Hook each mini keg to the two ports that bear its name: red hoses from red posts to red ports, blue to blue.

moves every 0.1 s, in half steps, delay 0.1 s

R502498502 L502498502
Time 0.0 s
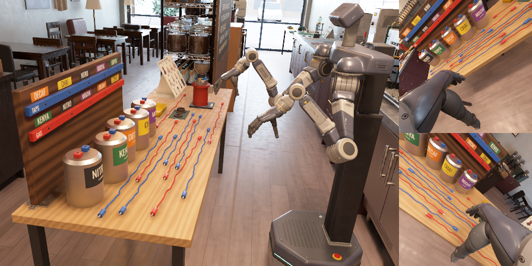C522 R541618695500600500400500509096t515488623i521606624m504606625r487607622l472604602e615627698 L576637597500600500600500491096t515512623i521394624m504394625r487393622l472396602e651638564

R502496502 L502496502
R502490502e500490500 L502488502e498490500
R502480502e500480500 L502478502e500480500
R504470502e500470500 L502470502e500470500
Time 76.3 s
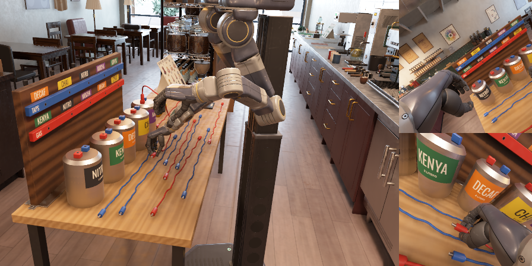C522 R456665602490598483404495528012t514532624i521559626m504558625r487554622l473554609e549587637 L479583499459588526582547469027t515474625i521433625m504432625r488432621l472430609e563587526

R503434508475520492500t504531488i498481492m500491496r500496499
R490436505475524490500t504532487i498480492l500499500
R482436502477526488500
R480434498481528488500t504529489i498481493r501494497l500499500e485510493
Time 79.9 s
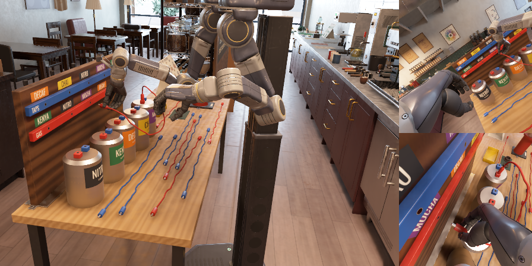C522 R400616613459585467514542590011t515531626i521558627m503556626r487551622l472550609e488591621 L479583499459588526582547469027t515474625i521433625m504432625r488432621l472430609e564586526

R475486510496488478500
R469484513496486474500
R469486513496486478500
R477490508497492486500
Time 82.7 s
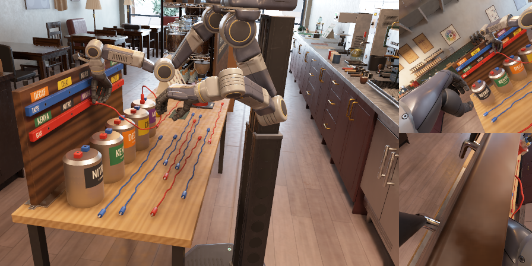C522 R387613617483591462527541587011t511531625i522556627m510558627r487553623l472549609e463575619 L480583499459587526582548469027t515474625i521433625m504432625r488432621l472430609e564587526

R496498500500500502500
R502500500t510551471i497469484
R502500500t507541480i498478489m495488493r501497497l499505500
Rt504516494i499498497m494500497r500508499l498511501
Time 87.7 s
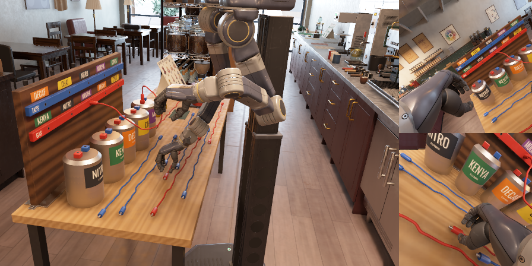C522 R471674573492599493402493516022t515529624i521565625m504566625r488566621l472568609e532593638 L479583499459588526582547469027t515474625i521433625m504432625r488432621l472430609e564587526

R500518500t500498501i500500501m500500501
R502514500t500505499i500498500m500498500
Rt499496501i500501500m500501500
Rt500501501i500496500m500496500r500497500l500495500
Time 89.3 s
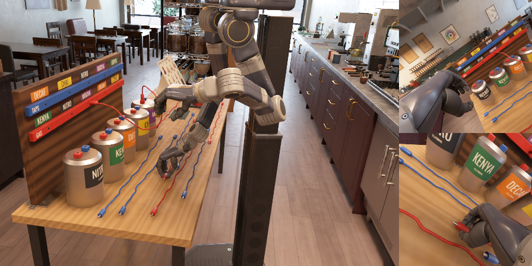C522 R471679573492599493402493516012t515535623i521562625m504562625r488557622l472559609e530593637 L479583499459588526582547469027t515474625i521433625m504432625r488432621l472430609e564587526

R500468504
R503448514
R504434526502498502500
R504426522509494505500
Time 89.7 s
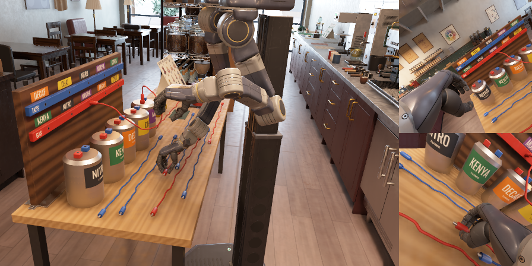C522 R471672574492599493402493516012t515535623i522562625m504562625r488558622l472559609e534592639 L479584499459588526583547469027t515474625i521433625m504432625r488432621l472430609e564587526

R503424508515488507500
R501428492519482510500
R500432480523478512500
R498434474525476512500
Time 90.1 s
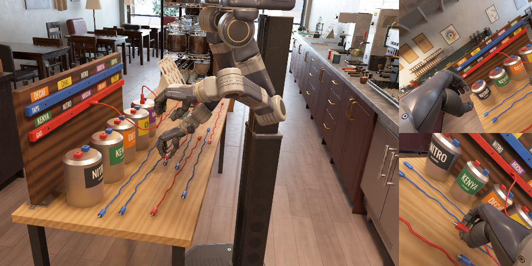C522 R472655577487599502401487506012t515535623i522562625m504562625r488558622l472559609e539589643 L479583499459588526582547469027t515474625i521433625m504432625r488432621l472430609e564587526

R498438474525476512500
R500438474525476512500
R500436474523474512500
R500438474523474512500
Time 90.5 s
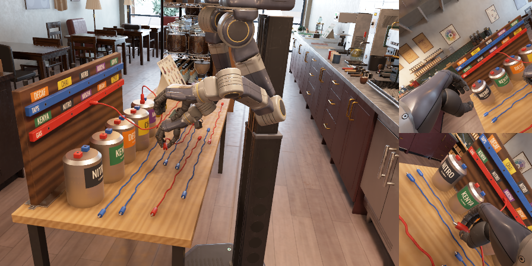C522 R471643572478596516403479488012t515535623i522562625m504562625r488558622l472559609e534591642 L479583499459588526582547469027t515474625i521433625m504432625r488432621l472430609e564587526

R500440476525476510500
R498440476525476510500
R498442476525476512500
R498444476525476512500
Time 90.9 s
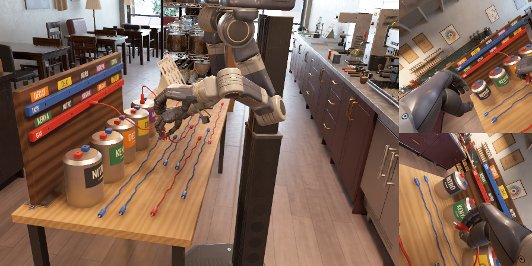C522 R470627566464589529411476462012t515536623i522562625m504562625r488558622l472559609e527593639 L479583499459588526582547469027t515474625i521433625m504432625r488432621l472430609e564587526

R496446478525476512500
R480452484527476512500
R461456488527478512500
R435462494525478512500
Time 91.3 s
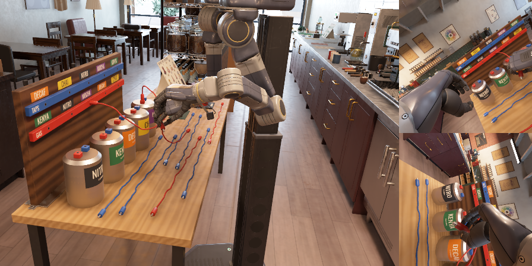C522 R468616562452579537420478444012t515536623i522562625m504562625r488558622l472559609e521595634 L479583499459588526582547469027t515474625i521433625m504432625r488432621l472430609e564587526

R415468498525476512500
R406472503525476514500
R404472503523476514500
R404472503523476514500
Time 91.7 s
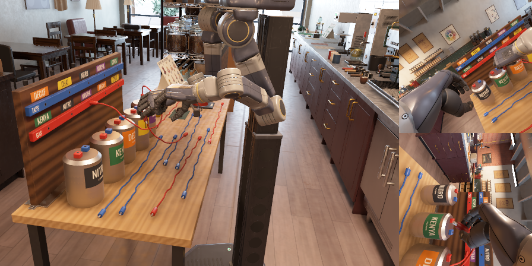C522 R452607560438566542433484427012t515536623i522562625m504562625r488558622l472559609e519595631 L479583499459588526582547469027t515474625i521433625m504432625r488432621l472430609e564587526

R402474505524476516500
R402486505524478518500
R408504508524480518500
R427530511520484520500
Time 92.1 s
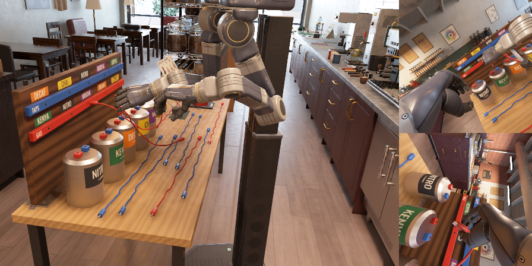C522 R427601561423548541451494413012t515536623i522562625m504562625r488557622l472559609e516596628 L479583499459588526582547469027t515474625i521433625m504432625r488432621l472430609e564587526

R447552513516490521500
R469552511512494517500
R483538508507496511500
R494520505
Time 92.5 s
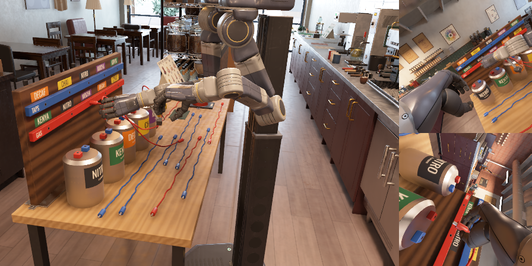C522 R413609563414531539458499409012t515536623i522562625m504562625r488557622l472559609e516596627 L479584499459588526583547469027t515474625i521433625m504432625r488432621l472430609e564587526

R500506502
hold
hold
hold
hold
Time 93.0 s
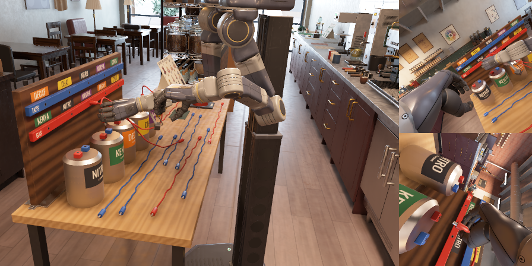C522 R412611563413529539459499409012t515536623i522562625m504562625r488557622l472559609e516596627 L479583499459588526583547469027t515474625i521433625m504432625r488432621l472430609e564587526

R502498502
hold
R502498502
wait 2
R502514504505500512500
R500528504512500523500
R502534502512500525500
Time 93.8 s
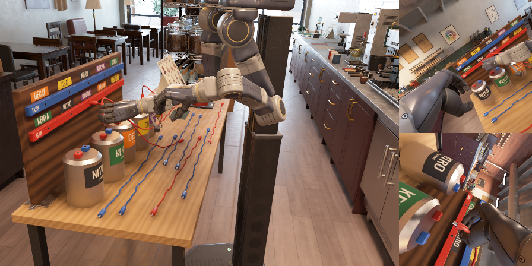C522 R412613564411523540459500409012t515536623i522562625m504562625r488557622l472559609e516596627 L479583499459588526583547469027t515474625i521433625m504432625r488432621l472430609e564587526

R502532502510500523500
R502526500507498515500
R500518500
R500512502
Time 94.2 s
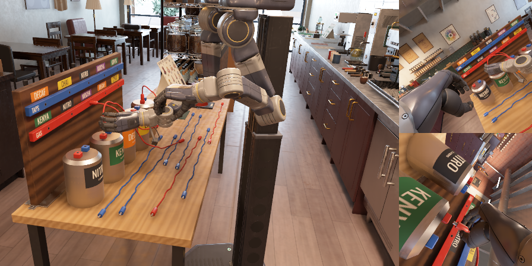C522 R412619563409507540460500409012t515536623i522562625m504562625r488557622l472559609e515596627 L479583499459588526583547469027t515474625i521433625m504432625r488432621l472430609e564587526

R502510504
R502508502
R500508502
R502508502498500502500
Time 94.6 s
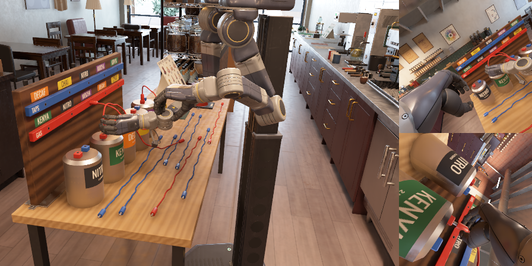C522 R412621563409507540460500409012t515536623i522562625m504562625r488557622l472559609e515596627 L479583499459588526583547469027t515474625i521433625m504432625r488432621l472430609e564587526

R502512502494500503500
hold
hold
Rt504526489i498484494m500490496l501499500
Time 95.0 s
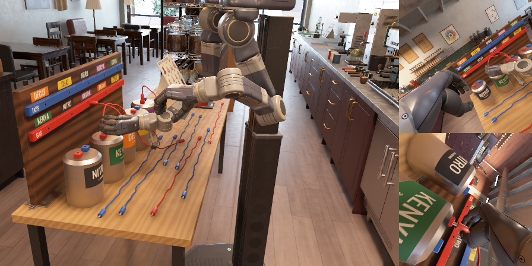C522 R411622563409506540459497409012t514536623i522562625m504563626r488558622l472559609e514596626 L479583499459588526582547469027t515474625i521433625m504432625r488432621l472430609e564586526

hold
hold
R502506502
R502502502
R502500502500500500500
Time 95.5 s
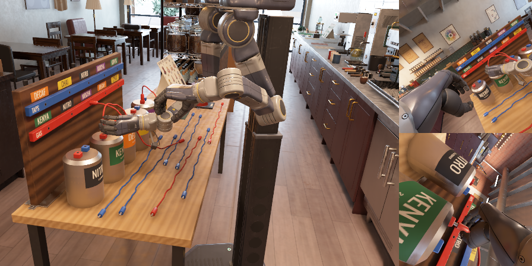C522 R411622563409507540459497409012t513536623i520562625m503562626r488558622l473558609e514596626 L479583499459588526582547469027t515474625i521433625m504432625r488432621l472430609e564587526

R502496502
R502480502
R500462504498500496500
R501458508495502486500
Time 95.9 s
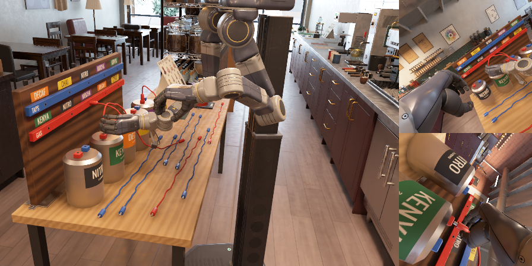C522 R412620563409507540460497409012t515536623i520563625m503562626r488557622l473558609e515596627 L479584499459588526583547469027t515474625i521433625m504432625r488432621l472430609e564587526

R503462512494502478500
R503466512493500472500
R501470510492498475500
R501482506495498484500
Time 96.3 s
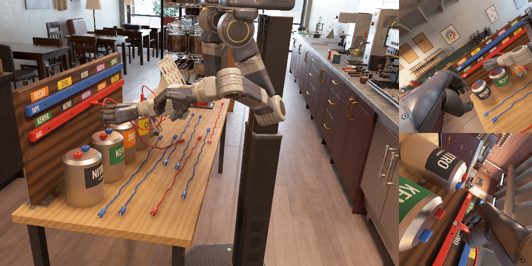C522 R412612565411522540458499409012t515536623i520563625m503562626r488557622l473558609e518596628 L479583499459588526582547469027t515474625i521433625m504432625r488432621l472430609e564587526

hold
R502498502
hold
R500500500
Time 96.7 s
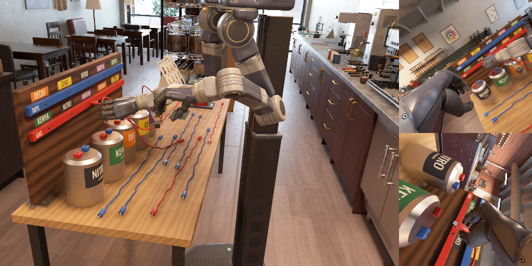C522 R412610566413529539459500409012t515536623i520563625m503562626r488557622l473558609e518596628 L479583499459588526583547469027t515474625i521433625m504432625r488432621l472430609e564587526

R489502493
R481504488
R485502489
hold
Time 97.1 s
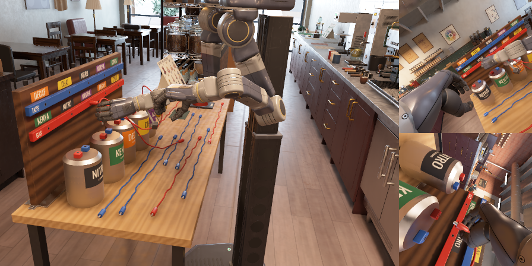C522 R409611564413529539459500409012t515536623i520563625m503562626r488557622l473558609e515596627 L479583499459588526582547469027t515474625i521433625m504432625r488432621l472430609e564587526

hold
hold
hold
hold
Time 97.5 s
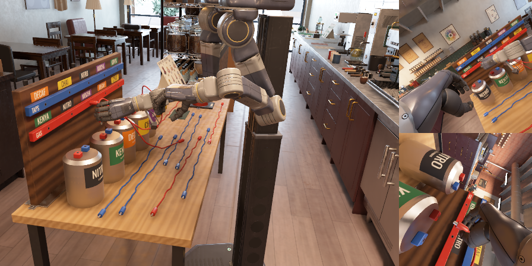C522 R408611564413529539459500409012t515536623i520563625m503562626r488557622l473558609e514596626 L479584499459588526583547469027t515474625i521433625m504432625r488432621l472430609e564587526

R506516503507502509500
R510532503514502521500
R514536499516500525500
R512532499516498523500
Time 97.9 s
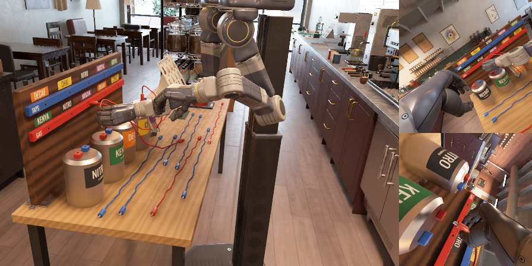C522 R410615564411518542458502409012t515536623i520563625m503562626r488557622l473558609e515596627 L479584499459588526583547469027t515474625i521433625m504432625r488432621l472430609e564587526

R508524499509498513500
R504518502
R502514502
R500510502
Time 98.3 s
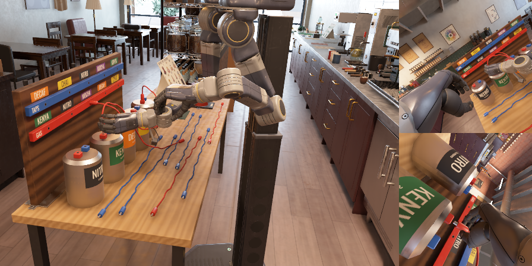C522 R411621564409508541459504409012t515536623i520563625m503562626r488557622l473558609e514596626 L479583499459588526582547469027t515474625i521433625m504432625r488432621l472430609e564587526

R502508502
R502508502
R502510502498500502500
R502512504496500502500
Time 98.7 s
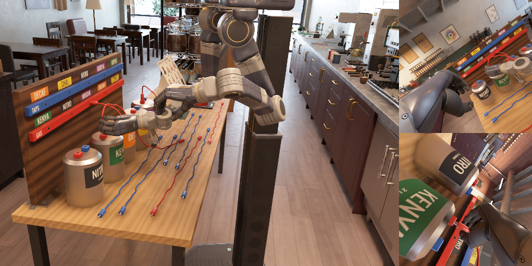C522 R411622564409508542459503409012t515536623i520563625m503562626r488557622l473558609e513596626 L479583499459588526582547469027t515474625i521433625m504432625r488432621l472430609e564587526

R502510504496500500500
R502508502
hold
hold
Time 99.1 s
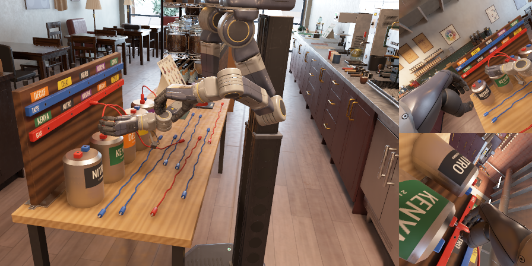C522 R411623564409507542458501409012t515536623i520563625m503562626r488557622l473558609e513596626 L479583499459588526582547469027t515474625i521433625m504432625r488432621l472430609e564586526

Rt505530486i500480493m501489496r500498500
R502510502t507541476i500473488m501485493
R502518504494500501500t507542475i500472488m501484493
R504526504488500503500t508542474i500471487l500499500
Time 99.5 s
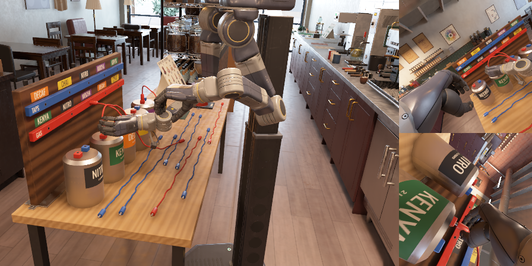C522 R411623564409507542458501409011t514537623i520563625m503562626r487557622l473558609e513596626 L479583499459588526582547469027t515474625i521433625m504432625r488432621l472430609e564586526

R502530504488500503500t508542474m502483493r500497499
R503534506488500501500
R505534506t510543474i501470487m503482492r501491496l500499500
hold
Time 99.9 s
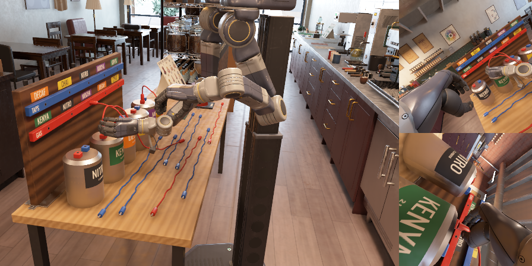C522 R411625564409506541458490410011t511537622i519563626m502564627r487559623l473557609e511596625 L480583499459588525582548469027t515474625i521433625m504432625r488432621l472430609e564586526

R504530504501498494500
Rt510544473i500469486m501480491l500498500
hold
hold
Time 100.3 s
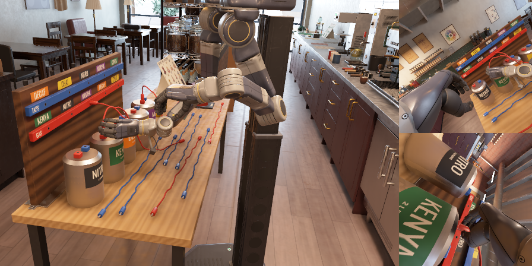C522 R411626564409506540459489409011t511537623i520562626m504564627r486558622l473555609e511596625 L480583499459588526582548469027t515474625i521433625m504432625r488432621l472430609e564586526

hold
hold
R503516506
R503510506500500496500
R502504504500500498500
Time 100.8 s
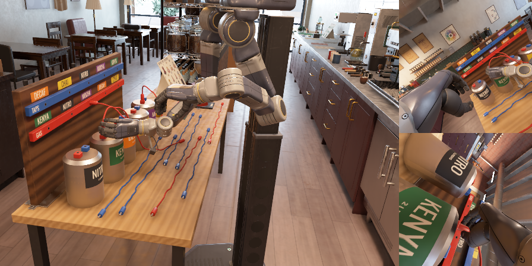C522 R411625563409506540459489409011t511537623i522562626m503564627r486558622l473554609e512596625 L479583499459588526582548469027t515474625i521433625m504432625r488432621l472430609e564587526

R502500504500500500500t510544474m502482492
R502498504t508534483i498478490m501486493r501496498l499504500
Rt504510497i499493497m500496497r501504499l500507500
Rt503492501i499504499m500503498r501509499l500510500
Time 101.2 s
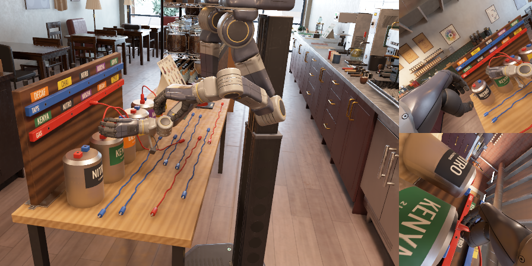C522 R411625563409506540459489409011t512537623i522562626m504563627r487558622l472555609e512596626 L479584499459588526583547469027t515474625i521433625m504432625r488432621l472430609e563587526

Rt503489501i500505499m501504498r500509499l500508500
R502500502t503488501i500505499m501503499r500507500l500509500
Rt500493501r500502500
Rt500499500i500501500
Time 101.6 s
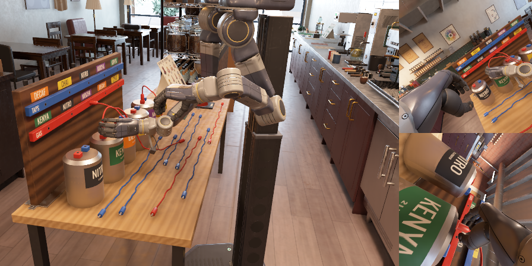C522 R411625564409506540459489409025t516527624i521567625m504567625r487568621l472566609e512596626 L479583499459588526582547469027t515474625i521433625m504432625r488432621l472430609e563587526

R506498499i500499500
R527490489498500498500
R552476479496502496500
R564452474491504491500
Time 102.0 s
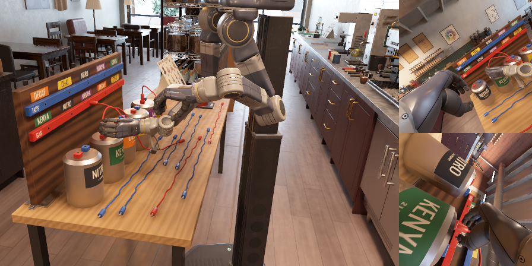C522 R412625563409507540459489409027t516526624i521568625m504568625r488568621l472570609e513596626 L479583499459588526583547469027t515474625i521433625m504432625r488432621l472430609e564587526

R564432474486504483500
R558422481484504477500t499500500
R551426491481504472500
R544450520477502464500
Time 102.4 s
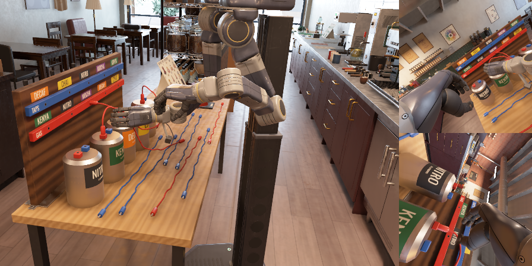C522 R427611557412522541455486412027t515526624i521567625m504568625r488568621l472570609e518596629 L479583499459588526582547469027t515474625i521433625m504432625r488432621l472430609e564587526

R538474547472496460500
R532486559472494462500
R525490558473494466500
R521494550477494470500
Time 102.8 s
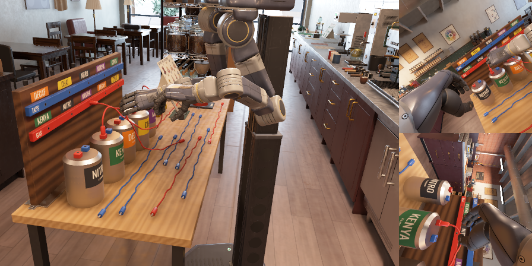C522 R436605564422554532452482414027t515526624i521567625m504568625r488568621l472570609e529594635 L479584499459588526582547469027t515474625i521433625m504432625r488432621l472430609e564587526

R516494543480496474500
R514494539482496476500
R514496539484496477500
R516492541482498478500
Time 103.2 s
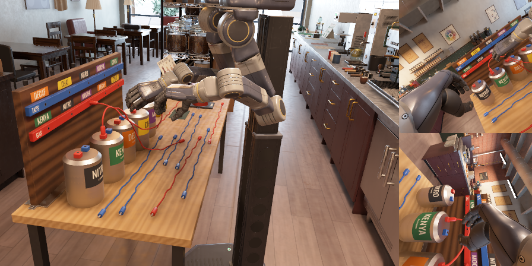C522 R440604574434573519452478415027t515526624i521567625m504568625r488568621l472570609e540590639 L479583499459588526582547469027t515474625i521433625m504432625r488432621l472430609e564587526

R516490545482500478500
R516488547482500478500
R516486549482502478500
R517482553482504478500
